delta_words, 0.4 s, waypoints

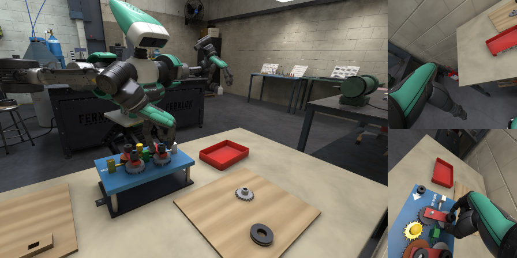R -88 247 487, -1 100 0, 93 1 37, 17, tips 15 25 124, 15 70 126, 6 44 69, -10 40 62, -22 40 55. L 134 131 1017, 0 100 0, -83 1 55, 96, tips 15 12 123, 21 -106 124, 4 -106 125, -13 -107 122, -28 -104 102. Base. Camera 383, 1 36 93, 100 -3 0

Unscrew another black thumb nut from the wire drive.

R right 1 away 1 cw 47 open 1t500500500i500500500m500501503r500500503l500500503 L right 0 B500500500
